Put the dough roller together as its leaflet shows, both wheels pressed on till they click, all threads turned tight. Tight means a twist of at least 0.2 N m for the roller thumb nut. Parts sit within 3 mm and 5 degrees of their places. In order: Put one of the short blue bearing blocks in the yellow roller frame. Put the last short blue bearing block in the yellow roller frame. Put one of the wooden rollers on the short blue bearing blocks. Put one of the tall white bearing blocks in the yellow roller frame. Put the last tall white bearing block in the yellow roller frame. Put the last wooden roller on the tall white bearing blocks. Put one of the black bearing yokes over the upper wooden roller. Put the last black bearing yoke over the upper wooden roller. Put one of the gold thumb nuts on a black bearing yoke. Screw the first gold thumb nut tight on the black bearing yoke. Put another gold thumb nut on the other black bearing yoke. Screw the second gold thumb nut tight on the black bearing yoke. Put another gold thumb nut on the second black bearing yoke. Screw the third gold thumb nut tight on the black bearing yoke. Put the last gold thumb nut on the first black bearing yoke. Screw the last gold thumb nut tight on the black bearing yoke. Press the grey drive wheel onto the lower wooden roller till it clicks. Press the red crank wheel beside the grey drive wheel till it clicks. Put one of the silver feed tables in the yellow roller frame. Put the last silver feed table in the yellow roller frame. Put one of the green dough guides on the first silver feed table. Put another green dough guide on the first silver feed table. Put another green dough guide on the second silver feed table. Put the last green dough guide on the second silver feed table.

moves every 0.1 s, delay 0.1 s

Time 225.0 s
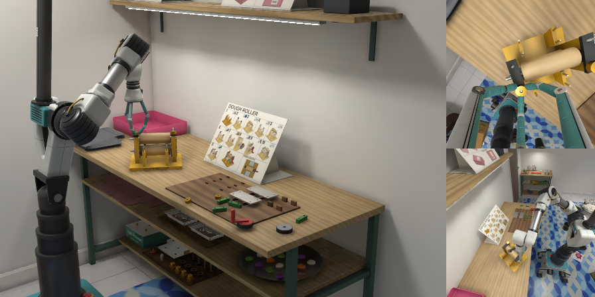C517 R398675877500600500573500431020t500485699i514509699m486509699e414571792

R499499499500499500500t500507498i489496497m510494497
R499499499500497500500t500502499i496499499m503498499
R499499499500495500500t500499500i501500500m499500500
R499499499500492500500t500499500i501501500m499501500
R499499499500483500500t500498500i501501500m499501500
R499500499500473500500t500498500i502501500m498501500e511509501
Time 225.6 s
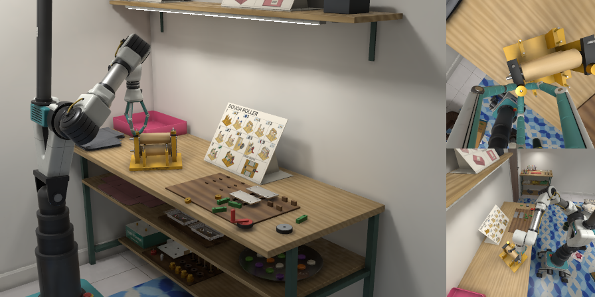C517 R398675877500600500575500434023t500483699i516510700m484510699e415571792

R499500500500455500500t500497500i502501500m498501500
R499500500500439500500e523520500
R499500500500428500500t500498500
R500500500500423500500i501500500m499500500e525526501
R500500500500421500500t500499500
